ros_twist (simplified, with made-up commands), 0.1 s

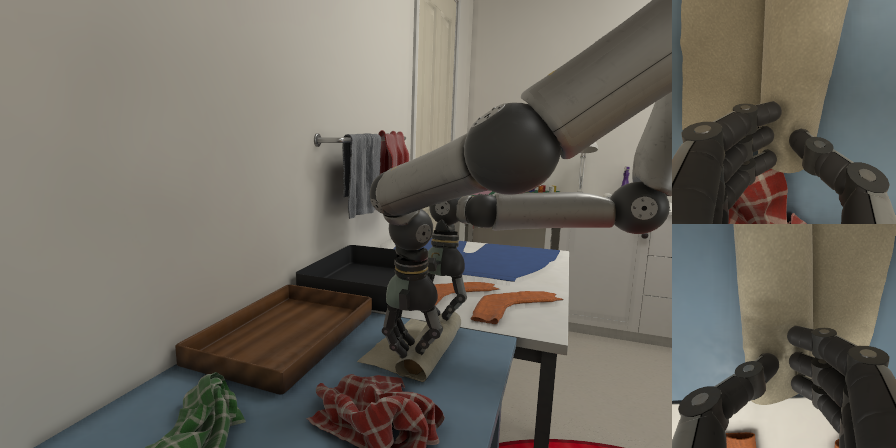R 512 -120 56, -1 14 -99, 100 1 -1, 7, tips 0 -13 144, 23 12 146, 0 12 147, -23 12 147. L 519 62 55, 0 -14 -99, -100 0 0, 12, tips 0 14 145, 23 -11 147, 0 -16 149, -23 -12 147. Camera 283 869 448, 43 -88 -19, -90 -44 0

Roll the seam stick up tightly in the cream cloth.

right_twist: {linear: {x: 0.042, y: 0.000, z: 0.000}, angular: {x: 0.00, y: 0.00, z: 0.00}}
right_gripper: {position: 0.009}
right_thumb: {thumb_x: 0.000, thumb_y: 0.000, thumb_z: 0.000}
right_index: {index_x: 0.000, index_y: 0.000, index_z: 0.000}
right_middle: {middle_x: 0.000, middle_y: 0.000, middle_z: 0.000}
right_ring: {ring_x: 0.000, ring_y: 0.000, ring_z: 0.000}
left_twist: {linear: {x: 0.043, y: 0.000, z: -0.002}, angular: {x: 0.00, y: 0.00, z: 0.00}}
left_gripper: {position: 0.008}
left_thumb: {thumb_x: 0.000, thumb_y: 0.000, thumb_z: 0.000}
left_index: {index_x: 0.000, index_y: 0.000, index_z: 0.000}
left_middle: {middle_x: 0.000, middle_y: 0.000, middle_z: 0.000}
left_ring: {ring_x: 0.000, ring_y: 0.000, ring_z: 0.000}
